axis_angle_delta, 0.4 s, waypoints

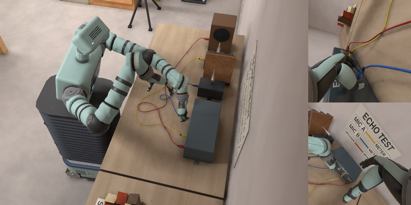R 524 -222 345, 0 0 -100, 100 0 0, 81, tips 13 -10 103, 18 89 104, 3 90 105. L 645 -139 38, 37 -4 -93, 9 100 0, 2, tips 15 -27 91, 16 -47 92, 6 -37 54. Base. Camera 665 -1085 1387, -12 60 -79, 99 16 -3

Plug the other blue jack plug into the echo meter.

right position: 0.0 0.0 0.0
left position: 0.6 -0.1 0.0; rotation: -0.17 -0.95 0.28 0.1; gripper: 0.0; thumb: 0.1 -0.4 -0.1; index: 0.1 0.4 -0.2; middle: 0.0 0.0 0.1
